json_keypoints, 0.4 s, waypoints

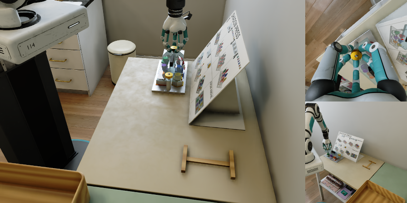R 382 497 869, 0 -1 -100, 35 -94 1, 33, tips 0 -25 147, 23 -8 146, 15 20 147, -14 19 147, -22 -7 146. Base. Camera 834 -488 1418, -39 68 -62, 87 49 -1
{"arm": {"points": [381.6, 497.7, 988.7, 372.5, 521.7, 868.5, 390.7, 472.1, 868.9], "thumb": [0.0, -24.6, 146.9], "index": [23.4, -7.6, 146.4], "middle": [14.7, 20.1, 147.0], "ring": [-14.1, 19.1, 146.5], "little": [-22.5, -7.0, 146.5]}, "base": [0.0, 0.0, 0.000]}

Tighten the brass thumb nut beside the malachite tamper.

{"arm": {"points": [382.1, 498.7, 989.1, 355.6, 508.6, 869.2, 407.8, 487.4, 869.1], "thumb": [0.0, -26.1, 146.9], "index": [25.3, -8.5, 146.3], "middle": [15.2, 21.6, 147.0], "ring": [-15.4, 21.0, 146.7], "little": [-24.9, -7.7, 146.8]}, "base": [-0.2, 0.1, 0.000]}
